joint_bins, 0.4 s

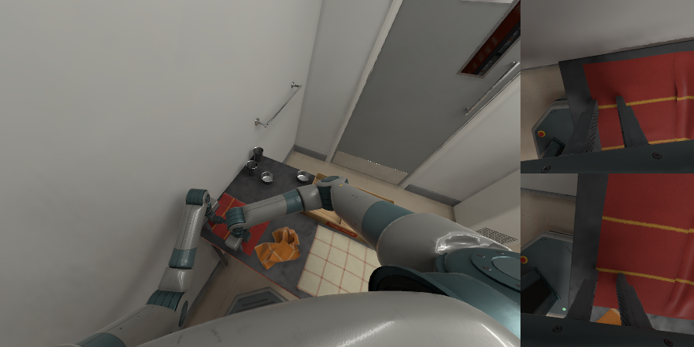R joints 49 15 -99 100 47 -80 43, 399 10 813, -1 0 -100, 75 -66 -1, 30. L joints 12 1 -17 94 5 -105 66, 516 142 813, 0 0 -100, 75 -66 0, 30. Torso joints 914. Base. Head -12 50. Camera 130 -16 1634, 62 -13 -77, -21 -98 0

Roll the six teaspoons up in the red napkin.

128 128 128 128 128 128 128 50 129 128 128 127 128 128 128 49 128 128 128 128 128 128
